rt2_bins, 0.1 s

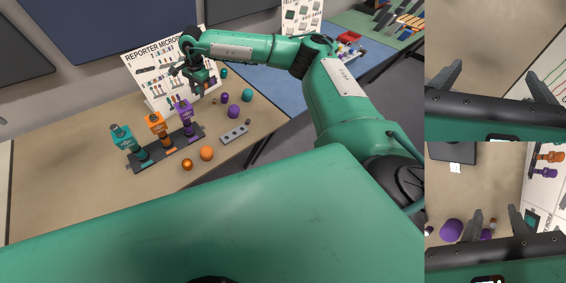R 632 -111 124, 0 -1 -100, 83 56 0, 43. L 448 460 297, -1 0 -100, -60 80 1, 110. Base. Camera 119 -18 568, 48 -15 -86, -30 -95 0

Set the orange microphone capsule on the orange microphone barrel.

0 133 113 118 129 127 127 155 128 128 128 128 128 128 0 128 128 128
